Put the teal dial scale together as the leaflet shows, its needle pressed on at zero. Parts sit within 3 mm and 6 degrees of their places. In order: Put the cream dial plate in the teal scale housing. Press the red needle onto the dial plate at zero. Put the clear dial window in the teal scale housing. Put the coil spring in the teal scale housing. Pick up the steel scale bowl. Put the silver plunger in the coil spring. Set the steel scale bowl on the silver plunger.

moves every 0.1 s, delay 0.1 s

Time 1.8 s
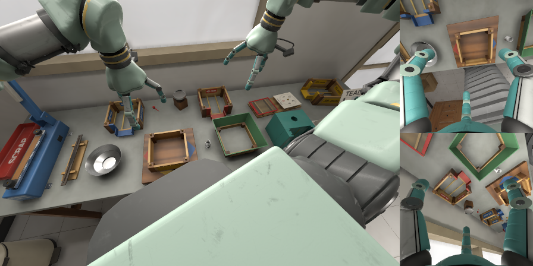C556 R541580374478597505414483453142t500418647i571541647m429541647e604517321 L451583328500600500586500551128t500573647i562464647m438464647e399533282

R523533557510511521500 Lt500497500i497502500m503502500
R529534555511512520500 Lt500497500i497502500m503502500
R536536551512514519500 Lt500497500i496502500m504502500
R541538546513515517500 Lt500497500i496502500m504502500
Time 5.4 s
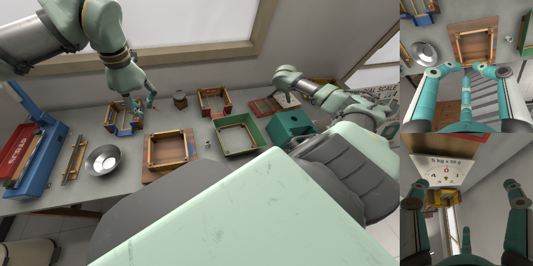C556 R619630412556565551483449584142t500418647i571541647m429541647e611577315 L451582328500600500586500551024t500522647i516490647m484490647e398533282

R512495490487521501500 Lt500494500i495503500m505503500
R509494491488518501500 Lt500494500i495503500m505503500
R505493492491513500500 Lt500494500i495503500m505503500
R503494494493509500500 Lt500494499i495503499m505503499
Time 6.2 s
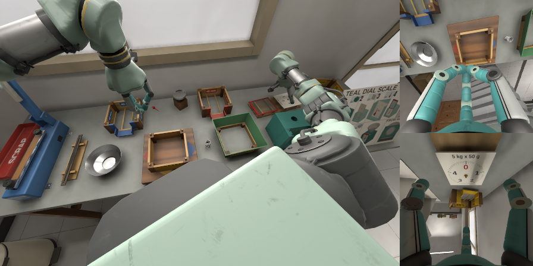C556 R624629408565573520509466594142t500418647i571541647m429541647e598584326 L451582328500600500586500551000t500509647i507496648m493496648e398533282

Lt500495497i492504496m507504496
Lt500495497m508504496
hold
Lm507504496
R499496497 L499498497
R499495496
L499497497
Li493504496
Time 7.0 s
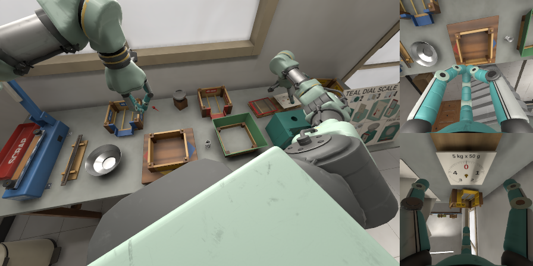C556 R624628407565573520509466594142t500418647i571541647m429541647e598584325 L451582328500600500586500551000t500508647i506497648m494497648e398533282

Li494504496m506504496
hold
hold
R499505498
R499513498
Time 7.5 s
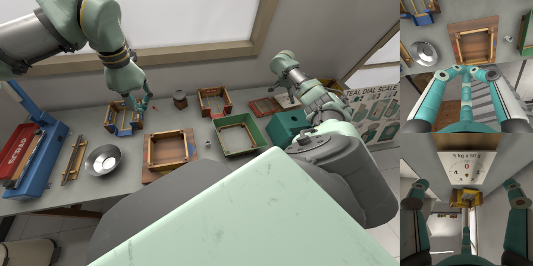C556 R624628407565573520509466594142t500418647i571541647m429541647e599584325 L451582328500600500586500551000t500508647i506497647m494497647e398533282

R499525498
R499534499
R499536499 Lt500496498
R499533499
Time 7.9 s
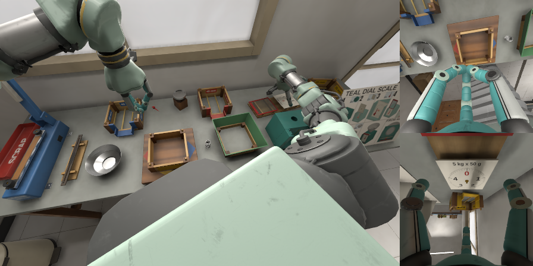C556 R624634407565573520509466594142t500418647i571541647m429541647e597586325 L451582328500600500586500551000t500508647i506497647m494497647e398533282

R499523498
R499515498 Lm506504497
hold
Li495504497m505504497
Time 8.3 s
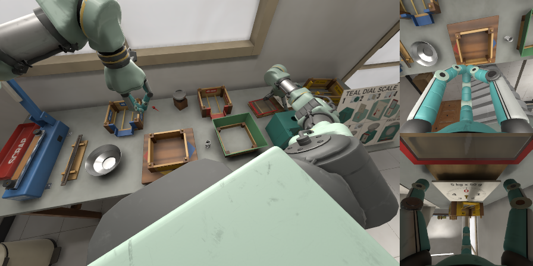C556 R624644407565573520509466594142t500418647i571541647m429541647e594590325 L451582328500600500586500551000t500508647i506497647m494497647e398533282

hold
hold
R499500498
R499501498t500504500i497498500m503498500
Rt500512500i490494500m510494500
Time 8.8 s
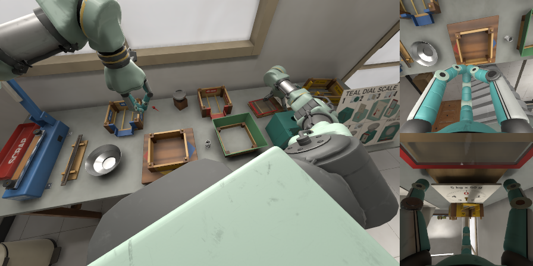C556 R624645407565573520509466594142t500418647i571541647m429541647e594590326 L451582328500600500586500551000t500508647i506497647m493497648e398533282

Rt500512500i490494500m510494500
Rt500509499i491495499m509495499 Li495503497
Rt500499500i502501499m509495499
Rt500494500i503501500m510494499
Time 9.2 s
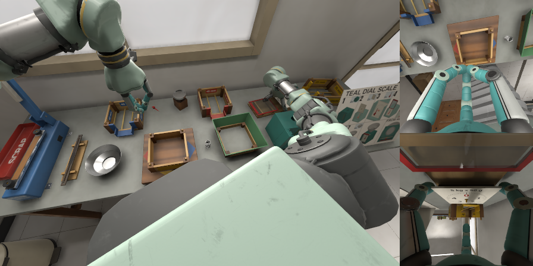C556 R623646407565573520509466594125t500429646i562537646m441534647e593590326 L451582328500600500586500551000t500508647i506497647m493497648e398533282

Rm511494500 Lm505503497
Rm511494500
Rt500507501i494496502m504498501 Lt500496498
Rt500516502i484490503m510494500
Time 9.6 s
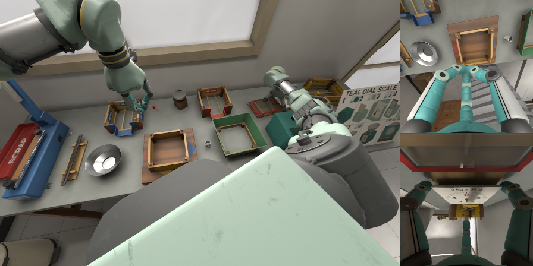C556 R623646407565573520509466594121t500423646i565538646m453527646e593590326 L451582328500600500586500551000t500508647i506497647m494497647e398533282

Rt500510500i494496500m504497500
Rt500505500i496496501m505497499
Rt500511501i488488502m510494498
Rt500518502i477482503m518490496
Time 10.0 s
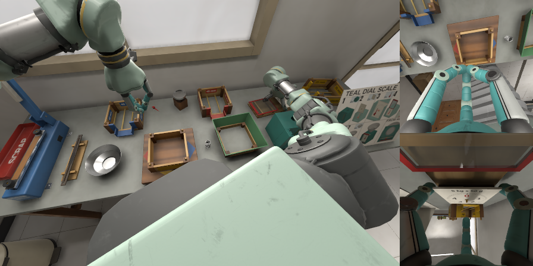C556 R623646407565573520509466594109t500430646i561538646m460523646e593590326 L451582328500600500586500551000t500508647i506497647m493497647e398533282

Rt500519502
Rt500524500i474478499m514492496
Ri478475499
Ri480473499m504498499
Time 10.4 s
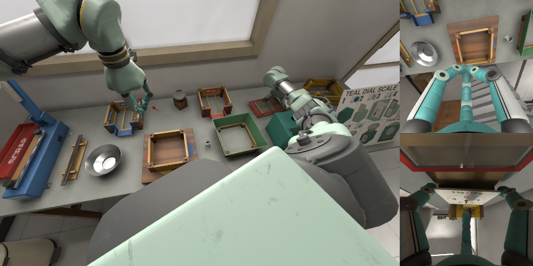C556 R623646407565573520509466594092t500432647i555541647m477513642e593590326 L451582328500600500586500551000t500508647i506497647m493497647e398533282

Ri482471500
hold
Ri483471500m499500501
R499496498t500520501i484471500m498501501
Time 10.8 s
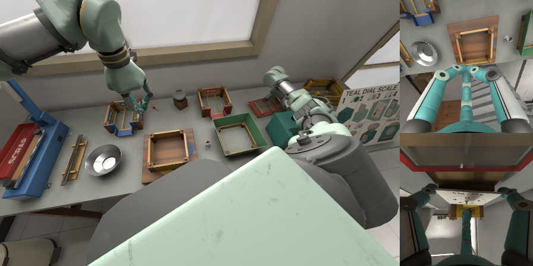C556 R623646407565573520509466594089t500433646i555541646m481511641e593590326 L451582328500600500586500551000t500508647i506497647m493497647e398533282

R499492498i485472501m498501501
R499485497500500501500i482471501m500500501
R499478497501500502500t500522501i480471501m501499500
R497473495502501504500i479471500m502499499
